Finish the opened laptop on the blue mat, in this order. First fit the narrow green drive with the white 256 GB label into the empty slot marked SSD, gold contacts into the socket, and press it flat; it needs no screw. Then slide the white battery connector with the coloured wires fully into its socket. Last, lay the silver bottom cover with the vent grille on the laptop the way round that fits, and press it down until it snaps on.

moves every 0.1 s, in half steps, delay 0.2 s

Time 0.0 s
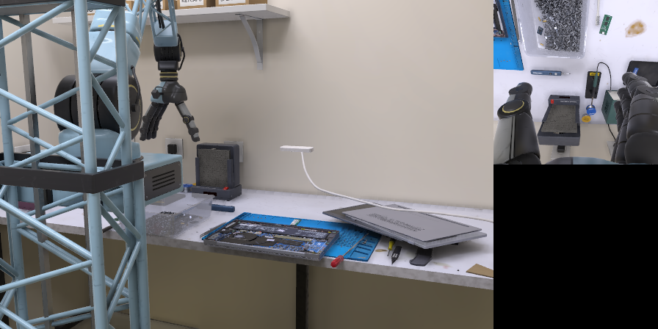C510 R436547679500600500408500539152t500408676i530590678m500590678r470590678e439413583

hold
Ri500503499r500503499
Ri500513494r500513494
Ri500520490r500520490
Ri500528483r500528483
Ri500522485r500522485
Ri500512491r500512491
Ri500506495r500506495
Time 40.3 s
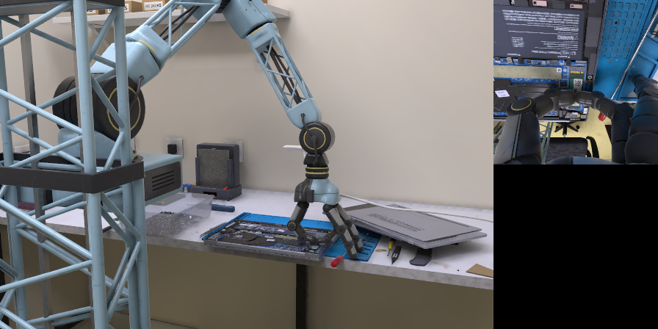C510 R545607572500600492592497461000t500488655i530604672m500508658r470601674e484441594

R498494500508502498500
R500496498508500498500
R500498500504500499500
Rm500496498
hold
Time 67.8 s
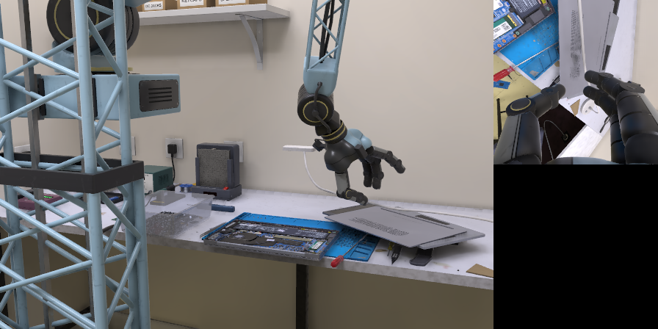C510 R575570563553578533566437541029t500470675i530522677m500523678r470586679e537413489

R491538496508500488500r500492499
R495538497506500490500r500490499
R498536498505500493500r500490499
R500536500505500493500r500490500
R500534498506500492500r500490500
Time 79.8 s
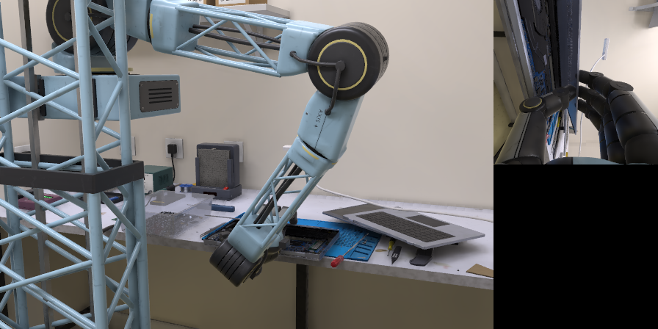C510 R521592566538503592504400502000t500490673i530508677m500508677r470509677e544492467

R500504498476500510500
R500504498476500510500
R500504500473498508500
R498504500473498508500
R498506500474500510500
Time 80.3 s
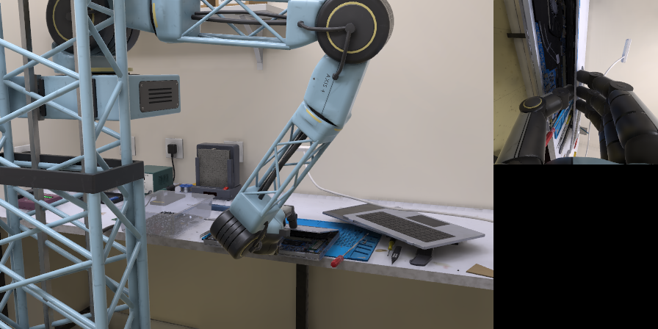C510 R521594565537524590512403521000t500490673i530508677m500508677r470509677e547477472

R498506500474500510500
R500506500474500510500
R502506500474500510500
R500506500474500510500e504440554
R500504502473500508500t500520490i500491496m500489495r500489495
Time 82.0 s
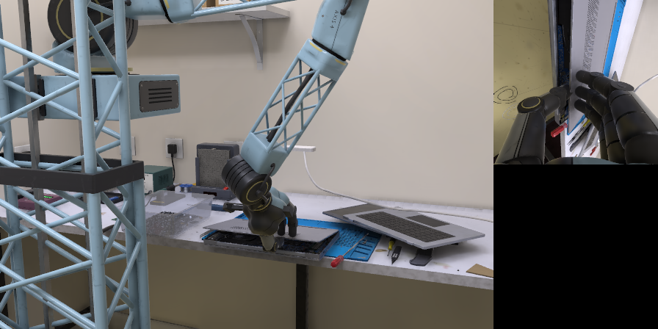C510 R521598565529565570525424560002t500483677i530508677m500508676r470508676e551450496

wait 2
Rt500514494i500495498m500495498r500495498
Rt500499500i500499500m500499500r500499500
Ri500501500m500501500r500501500
R500502502
Rt500500499i500502500m500502500r500502500
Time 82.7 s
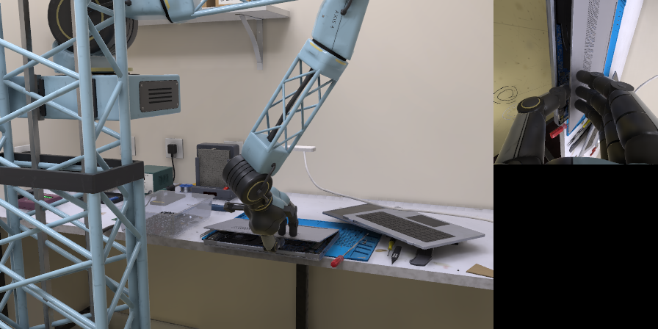C510 R521598565529566570525425561004t500482677i530509677m500509677r470509677e551450497

Ri500502500m500502500
Rt500496499i500506500m500506500r500506500
Rt500495499i500510501m500509501r500508501
Rt500495499m500508501r500508501
hold
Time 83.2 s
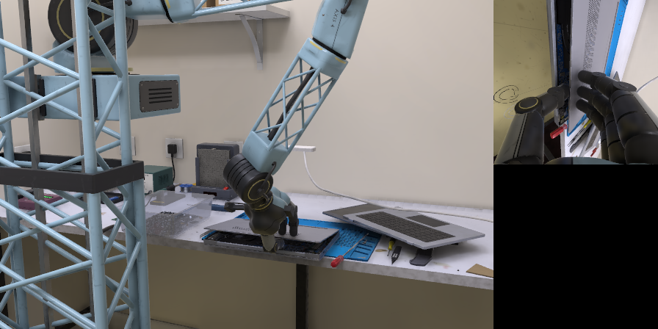C510 R521598566528567569526425561011t500478677i530513677m500513677r470513677e551449498

Rm500503501r500503501
Rt500499499
Rt500500499
Rr500501500
Rt500501500
hold
Rt500502500
hold
Rt500502500
hold
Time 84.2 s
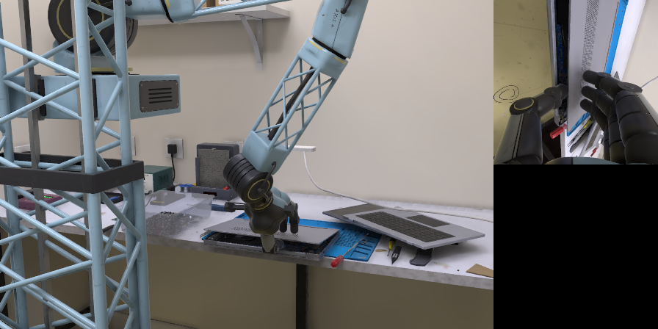C510 R521598566528567569526425561022t500475675i530520678m500520678r470520678e551449498

Rt500502501
hold
hold
hold
hold
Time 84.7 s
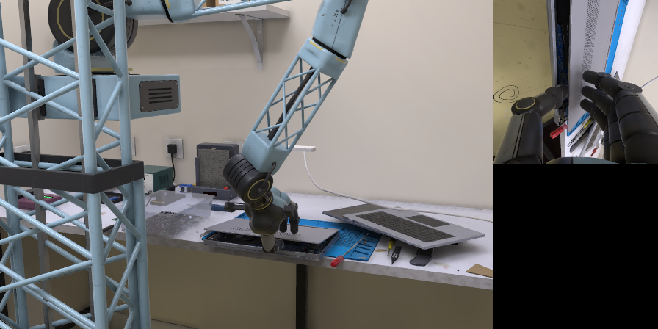C510 R521598566528567569526425561020t500476676i530520678m500520678r470520678e551449498

hold
R500500498t500501499
R501498496
R501498496
R499498496
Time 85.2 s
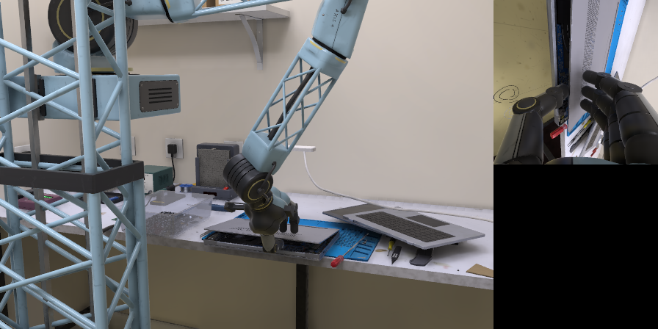C510 R521598565528567569526425561020t500477676i530520678m500520678r470520678e551449498

R500500498
R500500498
Rt500500499
hold
hold
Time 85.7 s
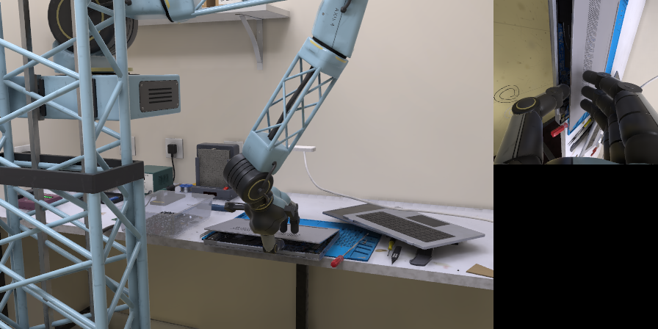C510 R521598565528567569526425561019t500477676i530520678m500520678r470520678e551449497

Rt500499500i500499500m500498500r500498500
Ri500495500m500495500r500495500
Rt500499501m500494500
Ri500495500m500494500r500495500
Ri500495500m500494500r500495500
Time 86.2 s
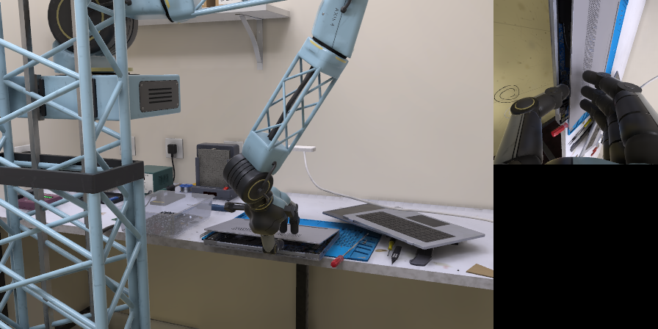C510 R521598565528567569526425561020t500476675i530520678m500519678r470520678e551449497

Ri500495500m500494500r500495500
Ri500495500m500494500r500495500
Ri500495500m500495500r500495500
Rt500501500i500498500m500499500r500498500
Rt500505498i500499499m500499499r500499499
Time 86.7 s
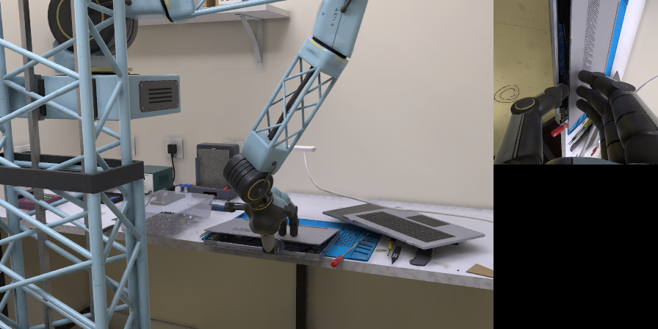C510 R521598565528567569526425561011t500475676i530511678m500510679r470511678e551449497

Rt500510497i500498498m500497498r500498498
Rt500515495i500495498m500494497r500495498
Rt500513495i500496498m500494497r500495498
Ri500495498m500491496r500494498
Rt500511496
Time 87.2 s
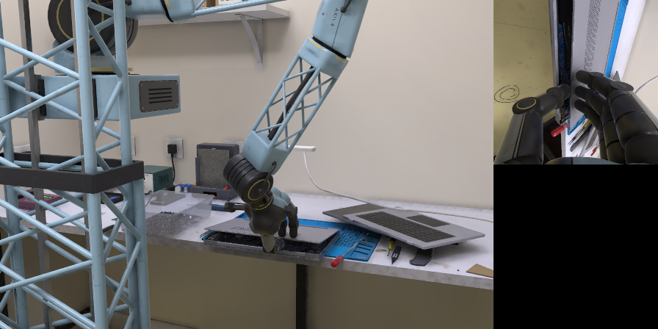C510 R521598565528567569526425561004t500480675i530508677m500507678r470508677e551449497

hold
R500500498
R499500496
R497500497
R497500497
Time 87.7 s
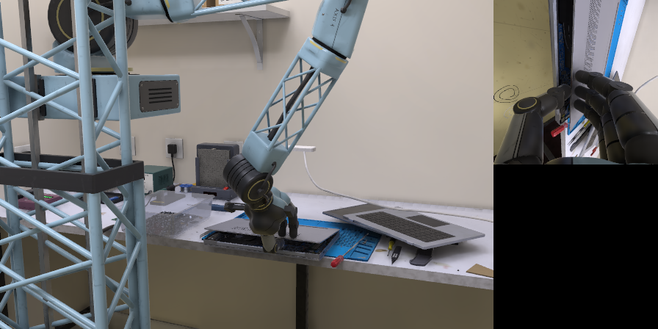C510 R521598565529566569526425561003t500480675i530507676m500507678r470507677e551449497

R497500495
R499500494
R499500494498498500500
R497498495
R497498495
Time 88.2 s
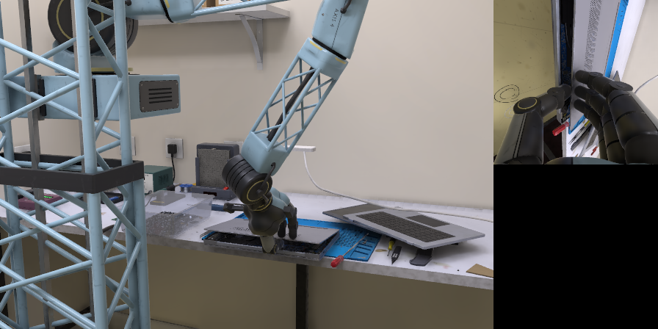C510 R521598564529566569525425561003t500481675i530507676m500507678r470507677e551450496

R497500495
hold
R500500498
hold
hold
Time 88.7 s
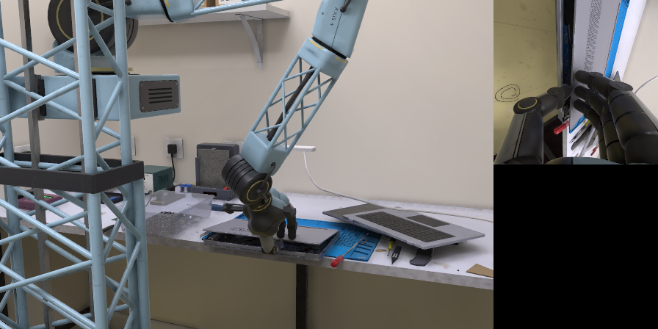C510 R520598562528567569525425562003t500480675i530507676m500507678r470507677e551449496

hold
hold
R500502500t500510496i500496499m500492497
R500504500t500504499i500498500m500497499r500498500
R500504500t500499500i500501500m500501500r500501500
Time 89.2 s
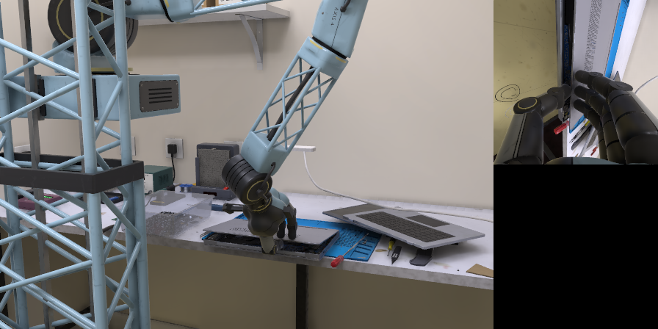C510 R520598562528567569525425562003t500480675i530507676m500507678r470507677e551449495

R500504500
Ri500501500m500501500r500501500
Rt500500499i500502500m500501500r500502500
Rt500498500i500503500m500503500r500503500
R498500498t500493500i500508500m500508500r500508500
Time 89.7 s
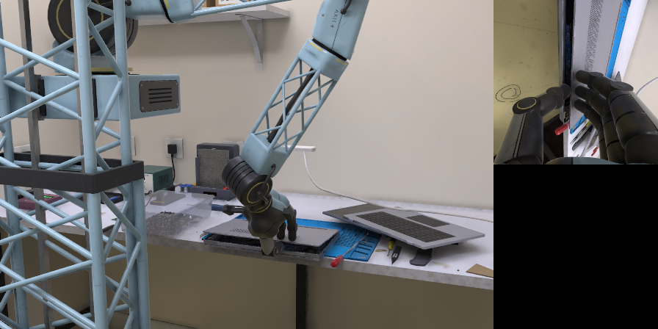C510 R520599562528567569525426562006t500479675i530508677m500508678r470508677e551450496

R497500497t500488500i500514501m500514500r500515501
R499500494t500487500i500513501m500513500
Rt500492501i500509501m500509500r500509501
Rt500499501
Rt500503500r500502500
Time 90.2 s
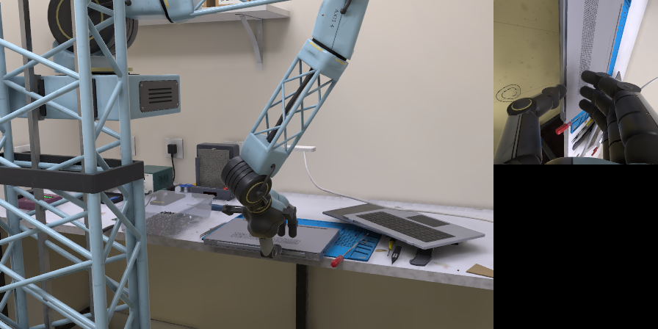C510 R520599561528567569525426562027t500470675i530520677m500520678r470520678e551450495

Rt500504500i500501500
R498498500t500504500
R498492502493500504500t500504500e497474513
R499484506485502505500
R497476513476502510500
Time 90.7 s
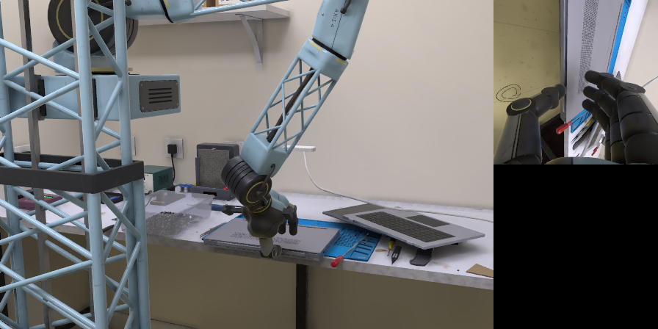C510 R520599561528567568525426562030t500471676i530524678m500524678r470524678e551450495

R497474521468502511500
R495480534466500514500e468406614
R494492544468500513500e466424614
R494498546470500513500
R495498548470500511500
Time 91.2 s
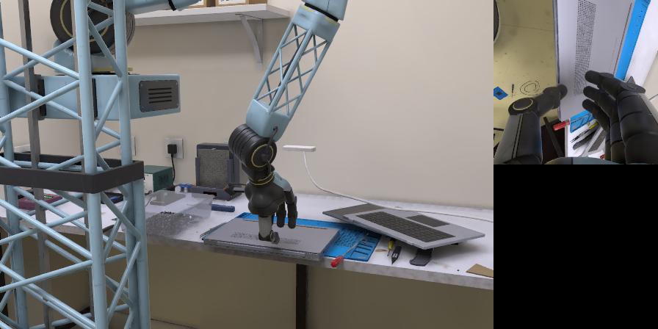C510 R519594566521584550533446577028t500473676i530524678m500524678r470525678e546430515

R495498548470500511500
R495500548470500511500e438450625
R497500548470500511500e434458617
R496500546470500511500e431466614
R496502544474500510500
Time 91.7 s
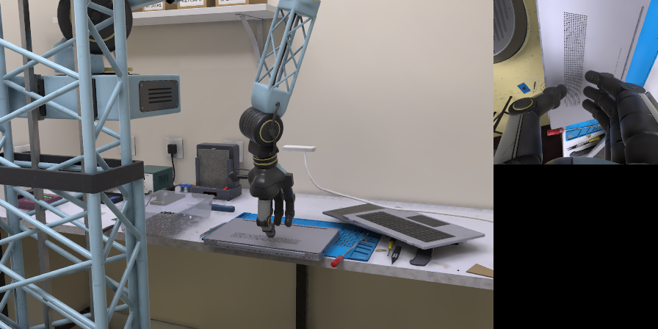C510 R518595578511596527537471588028t500473676i530524678m500524678r470525678e534416547

R497502540476500510500
R498510537479500509500
R500524535483500506500
R501534522487500505500
R500530510
